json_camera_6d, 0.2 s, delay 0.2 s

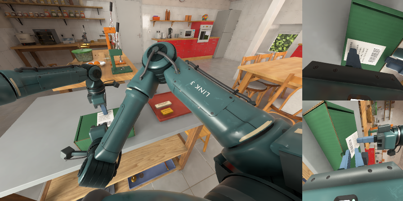R -194 115 422, -34 -22 91, -13 -95 -28, 14. L -234 59 515, 0 81 59, 36 55 -75, 0. Base. Head -26 36. Camera 447, 0 -81 -59
{"right": {"position": [-0.194, 0.115, 0.422], "rotation": [-0.930, 0.215, -0.297, -0.132, -0.952, -0.275], "gripper": 0.014}, "left": {"position": [-0.234, 0.059, 0.515], "rotation": [0.932, -0.214, 0.293, 0.363, 0.551, -0.751], "gripper": 0.000}, "base": [0.000, 0.000, 0.000], "head": [-0.450, 0.631]}

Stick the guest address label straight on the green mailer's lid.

{"right": {"position": [-0.184, 0.156, 0.416], "rotation": [-0.931, 0.215, -0.296, -0.177, -0.973, -0.152], "gripper": 0.000}, "left": {"position": [-0.234, 0.060, 0.515], "rotation": [0.932, -0.215, 0.292, 0.363, 0.553, -0.750], "gripper": 0.000}, "base": [0.000, 0.000, 0.000], "head": [-0.448, 0.631]}
